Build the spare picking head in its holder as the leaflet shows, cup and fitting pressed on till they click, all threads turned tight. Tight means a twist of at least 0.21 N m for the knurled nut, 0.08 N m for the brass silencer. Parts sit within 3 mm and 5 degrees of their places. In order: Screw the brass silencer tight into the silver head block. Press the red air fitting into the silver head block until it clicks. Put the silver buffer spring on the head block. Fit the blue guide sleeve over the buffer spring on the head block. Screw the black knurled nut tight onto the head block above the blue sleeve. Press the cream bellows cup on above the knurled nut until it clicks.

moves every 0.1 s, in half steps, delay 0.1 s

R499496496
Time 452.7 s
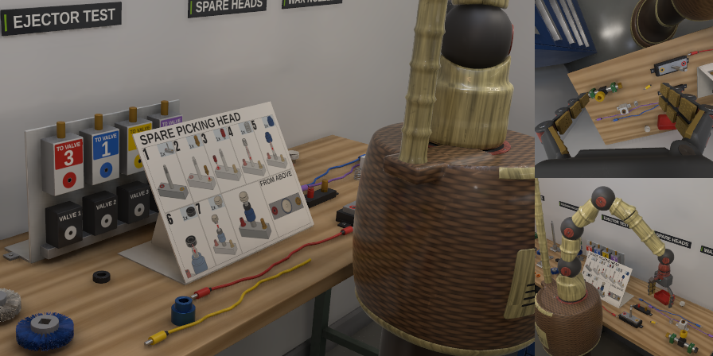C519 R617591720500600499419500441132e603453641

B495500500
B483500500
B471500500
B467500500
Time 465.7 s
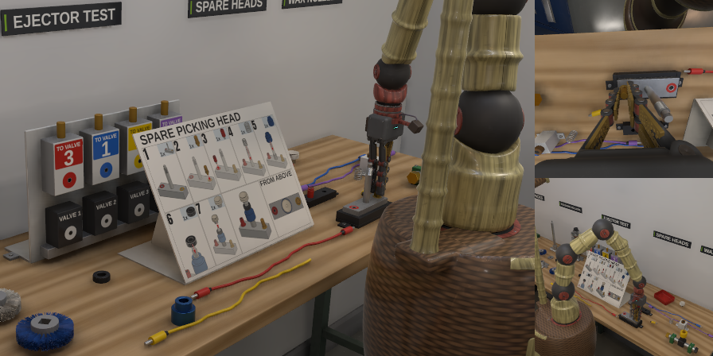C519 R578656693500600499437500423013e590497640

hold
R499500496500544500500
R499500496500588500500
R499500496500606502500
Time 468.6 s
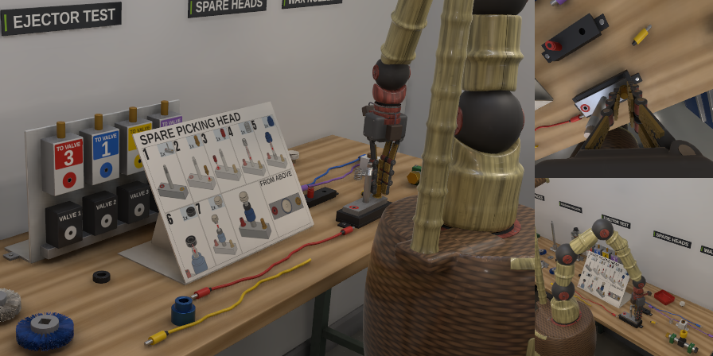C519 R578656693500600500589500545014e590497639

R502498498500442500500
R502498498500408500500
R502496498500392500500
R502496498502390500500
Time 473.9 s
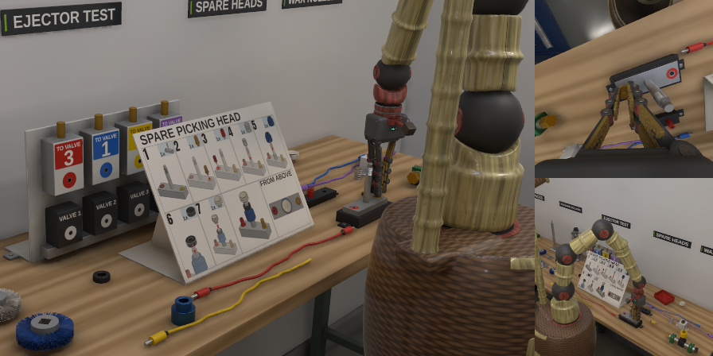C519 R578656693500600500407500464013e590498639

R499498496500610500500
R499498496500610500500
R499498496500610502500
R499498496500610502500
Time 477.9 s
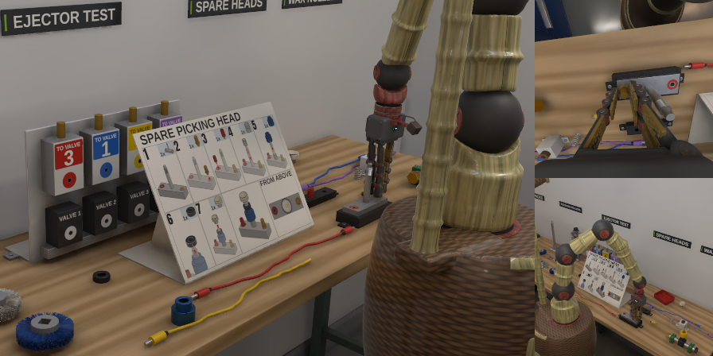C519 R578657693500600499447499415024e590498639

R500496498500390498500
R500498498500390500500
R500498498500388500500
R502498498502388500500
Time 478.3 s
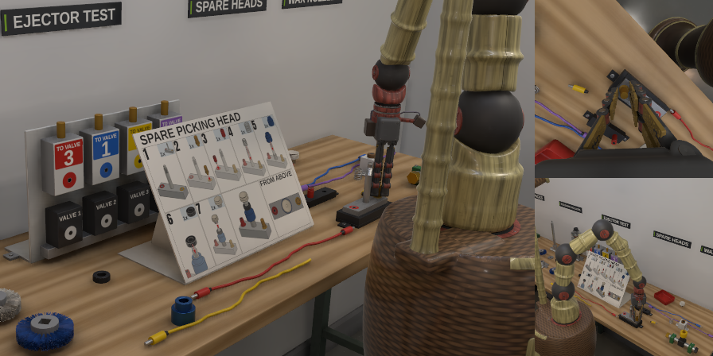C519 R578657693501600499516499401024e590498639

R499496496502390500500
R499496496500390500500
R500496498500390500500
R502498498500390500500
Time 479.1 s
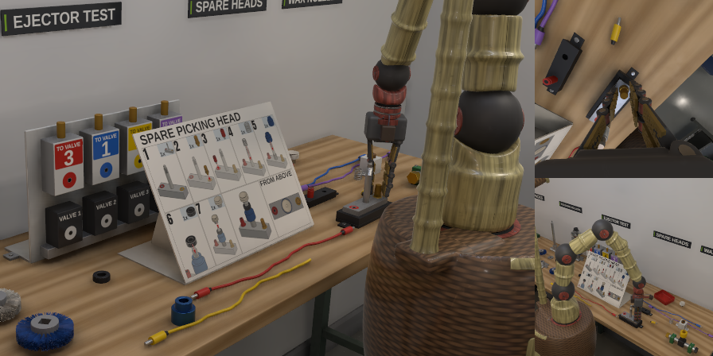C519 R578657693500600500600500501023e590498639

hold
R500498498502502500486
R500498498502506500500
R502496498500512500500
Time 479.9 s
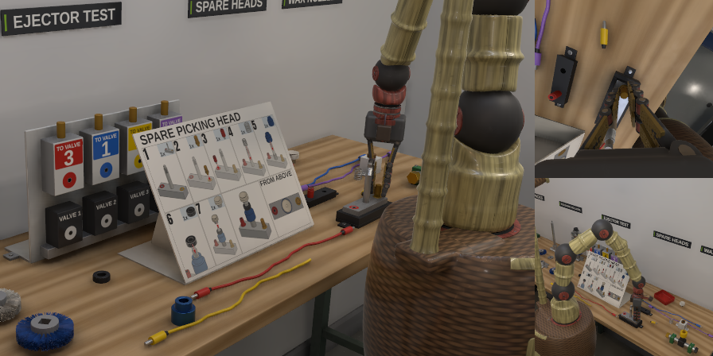C519 R578657693501600500595499469015e590498639

R502496500500610502500
R502496498500610502500
R502496498500610500495
R502496498500612500500
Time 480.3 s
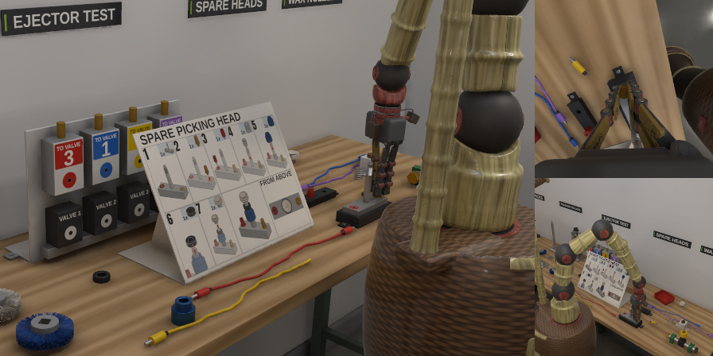C519 R578657693500600500543500410014e590498639

R502496498500612500500
R502496498500610502500
R502496498500610502500
R501496496500612500500
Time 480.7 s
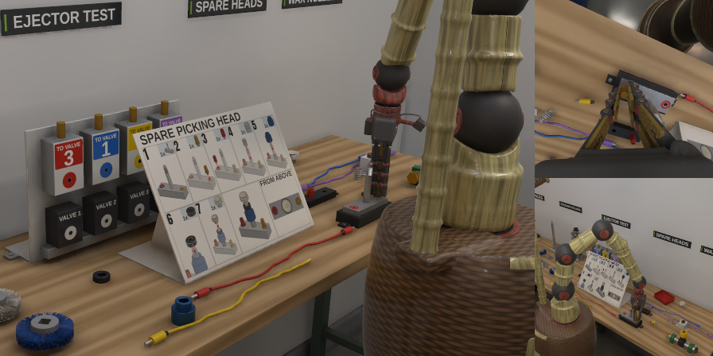C519 R578657693500600500454500411014e590498639

R501496496500610500500
R501496496498610500500
R501496496498610502500
R501496496500610500500
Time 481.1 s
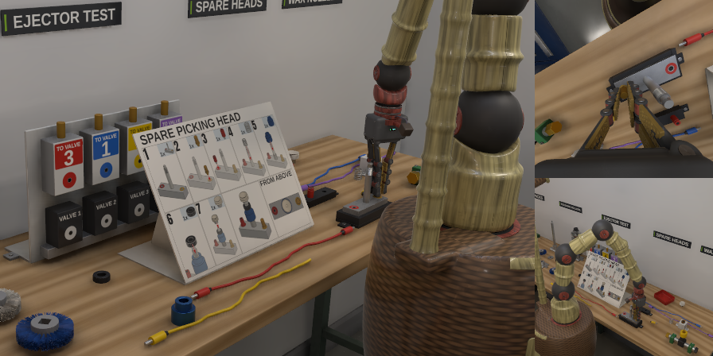C519 R578657693500600499407500464014e590498639

R499496496500612500500
R499496496500612500500
R499496496500610502500
R499496496500610502500
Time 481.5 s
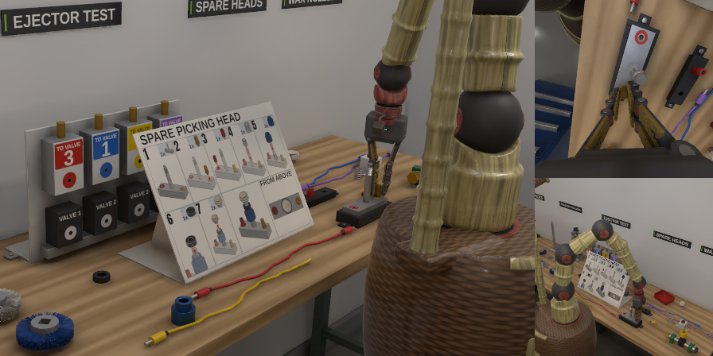C519 R578657693500600500410500544014e590498639

R499496496500610502500
R499496496500610500500
R499496496500612502500
R500496498500612502500
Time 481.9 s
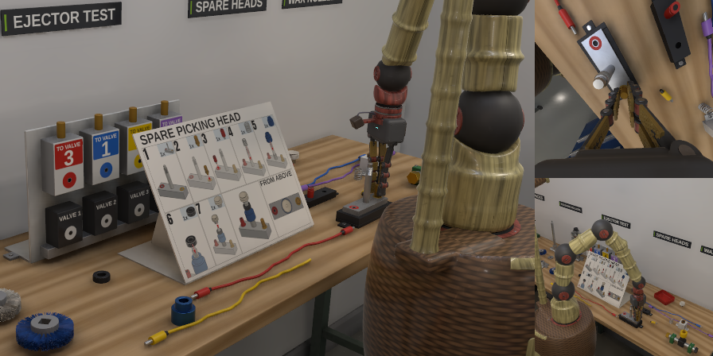C519 R578657693500600500470500596014e590498639

R500496498500610502500
R498496498500610502500
R498496498500610502500
R500496498500612500500
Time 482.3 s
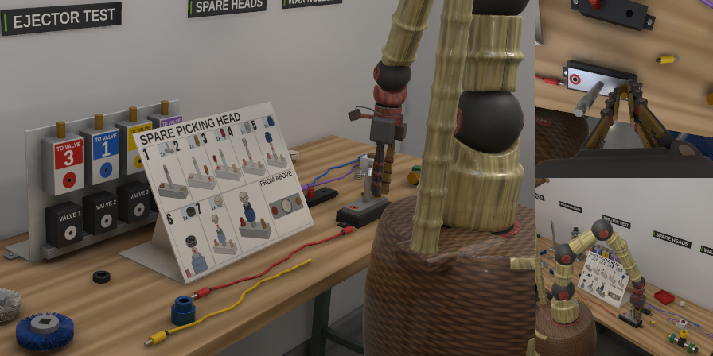C519 R578657693500600501558499581014e590498639

R500496498500604500500
R500496498500566502500
hold
hold
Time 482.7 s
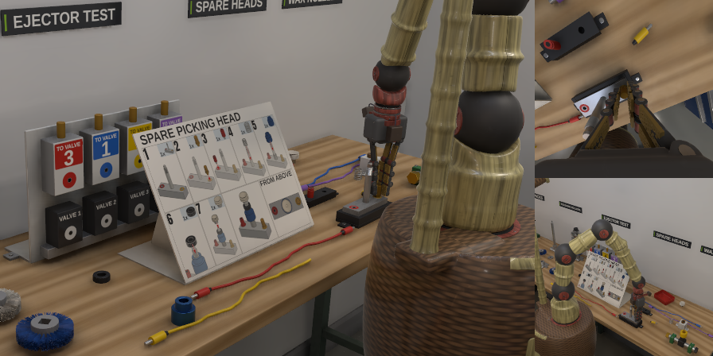C519 R578657693500600501590500543013e590498639

R500496498500500500500
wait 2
R502496498500498500510
R502496498500494500500
R502496498500488500500
R502496498500476500500
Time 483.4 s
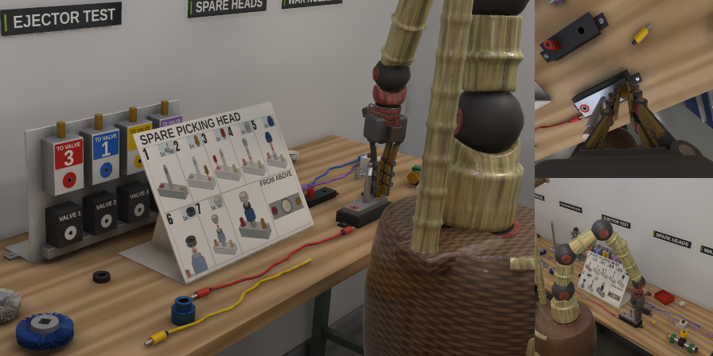C519 R578657693500600501589499545014e590498639

R500498498500444500500
R500498498500412500500
R500498498500396500500
R502496498500392500500
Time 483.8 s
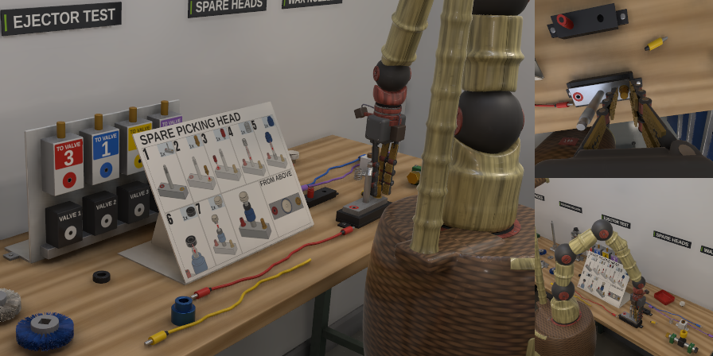C519 R578657693500600501565500576024e590498639

R502496498500392500500
R502496498502392500500
R502498498502394500500
R501498496500394498500
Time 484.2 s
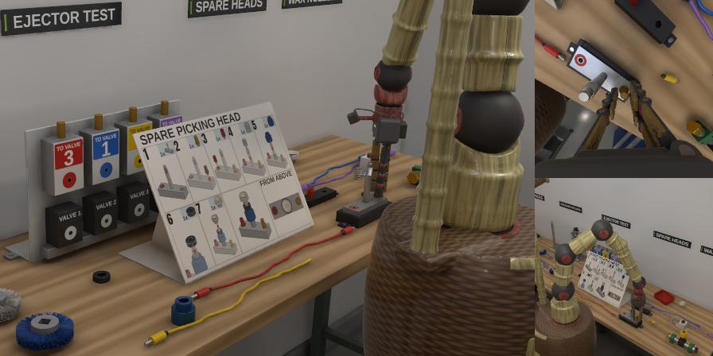C519 R578657693499600501481499598024e591498639

R502498498500392498500
R500496500500392500500
R500496498500394500500
R502496498500394500500
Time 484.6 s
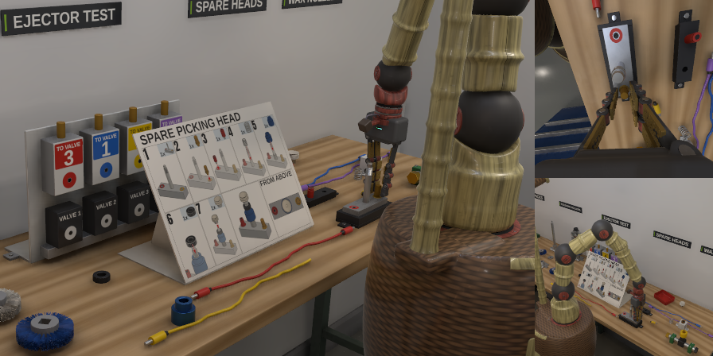C519 R578657693499600500417500556024e590498639

R502498498500392500500
R500498500502392500500
R500498500502392500500
R500496498500392498500
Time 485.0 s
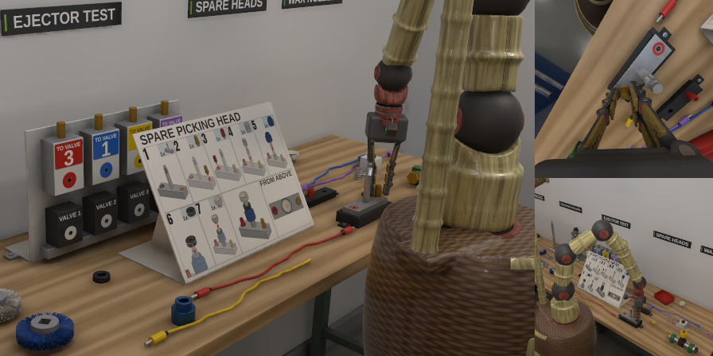C519 R578657693499600500402499479024e590499639

R502496498500394498500
R500496498500394500500
R500498498500392500500
R500498498502392500500
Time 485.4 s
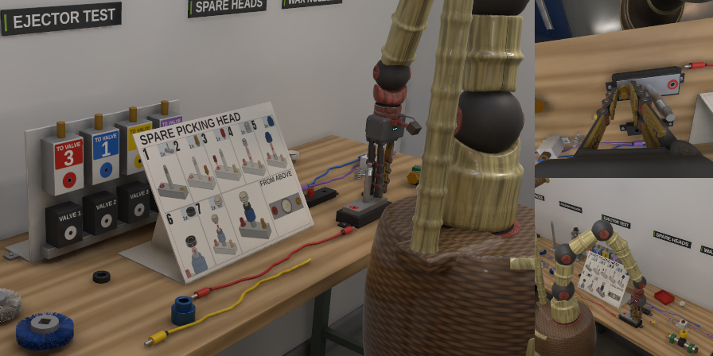C519 R578657693500600499438499422024e590499639

R500498498502394500500
R500496498500394500500
R500496498500392500500
R500496498500392500500
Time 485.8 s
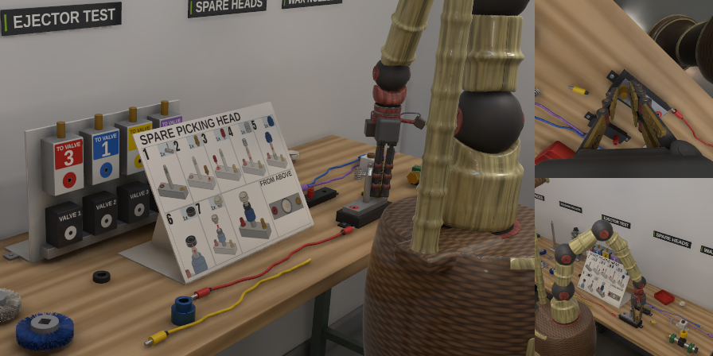C519 R578657693500600499513499401024e590499639

R500498498502394500500
R500498498502394500500
R501496496500392498500
R502496498500400498500
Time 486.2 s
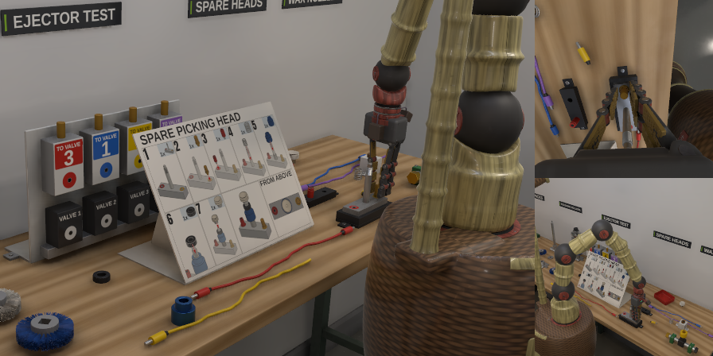C519 R578657693500600500580500440024e590499639

R500496498500438500500
R500498498500476500500
hold
hold
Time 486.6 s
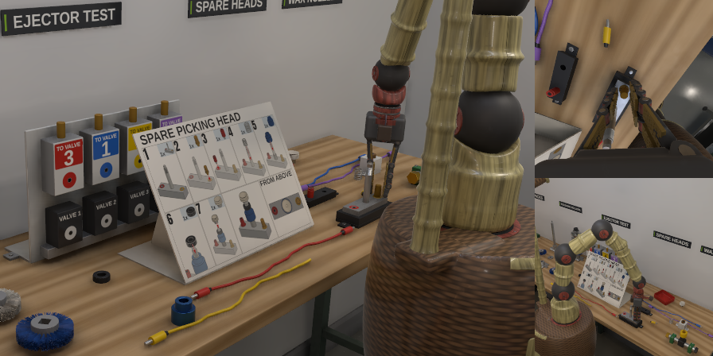C519 R578657693501600500599499484024e590499639

R502496498500504502486
R502496498500506502500
R502496498502512500500
R500498498500524500500
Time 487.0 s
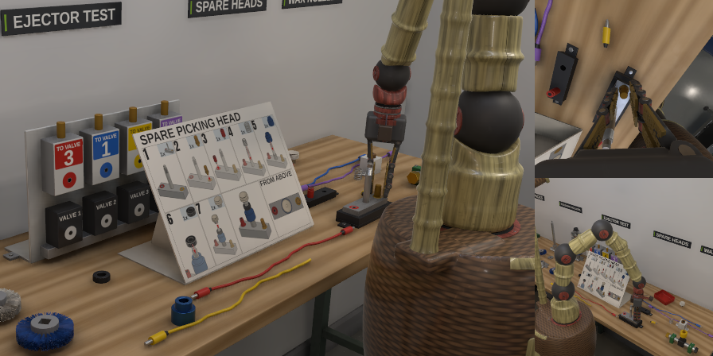C519 R578657693500600500598500482024e590499639

R500498498500556500500
R502498498500586500500
R502498498500600500500
R502498498500602500495
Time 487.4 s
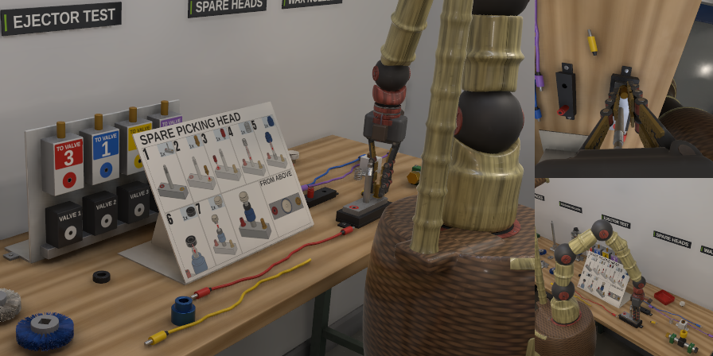C519 R578657693501600500579500438014e590499639

R502498498500602500500
R502498498500604500500
R502498498500604502500
R502498498500602502500
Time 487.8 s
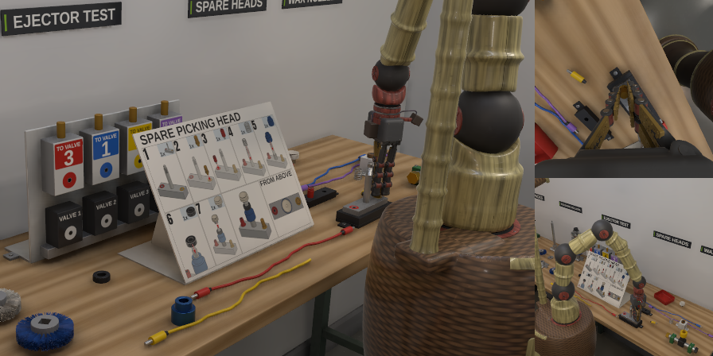C519 R578657693501600500523500403013e590499639

R502498498500602500500
R502498498498604500500
R502498498500604500500
R501498496500604500500
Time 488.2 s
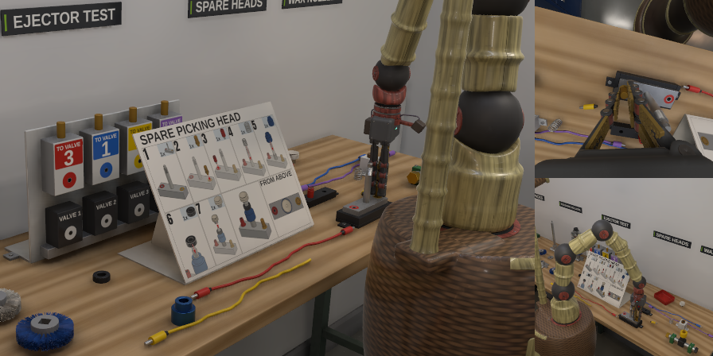C519 R578657693500600499450500414013e590499639

R501498496500604502500
R501498496500604502500
R501498496500602500500
R499498496498602500500
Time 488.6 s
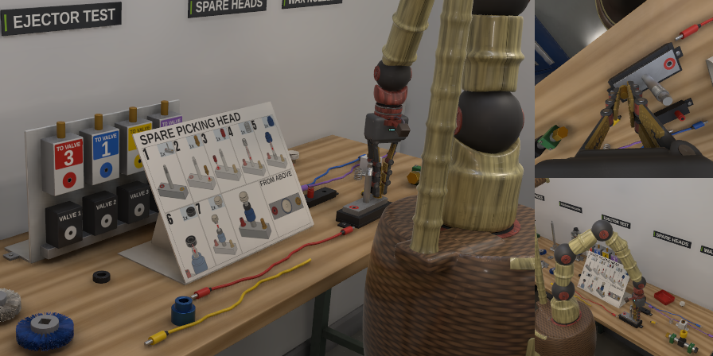C519 R578657693500600500402500482013e590499639

R499498496498602502500
R499498496500604502500
R500498498500604500500
R500498498500602500500
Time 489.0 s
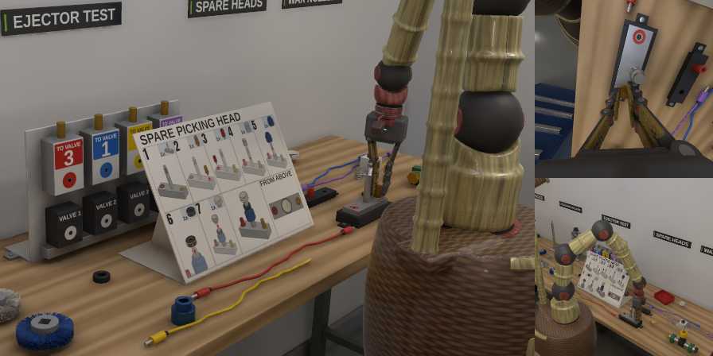C519 R578657693499600500412500547013e591499639

R500498498500602502500
R500498498500604502500
R500498498500604500500
R500498498500602500500
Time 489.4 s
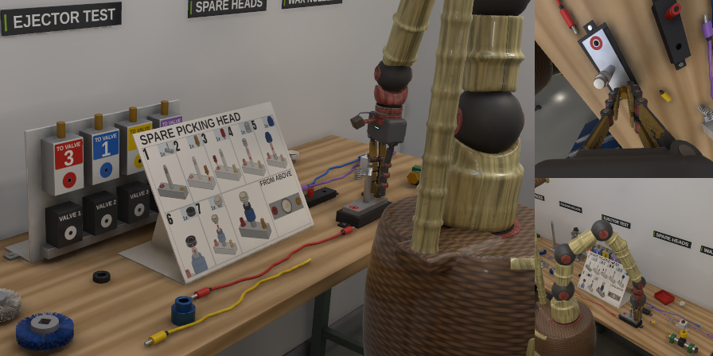C519 R578657693499600500478500597014e590499639

R500498498500590500500
R500498498500574502500
R500498498500554500500
R500498498500538500500
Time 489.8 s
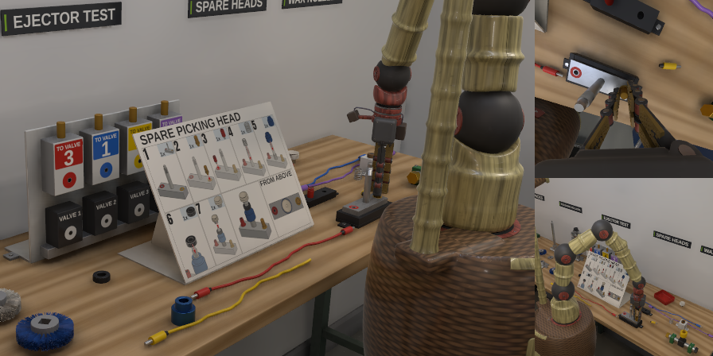C519 R578657693500600500538500593014e590499639

R500496498500520500500
hold
R500496498502502500500
hold
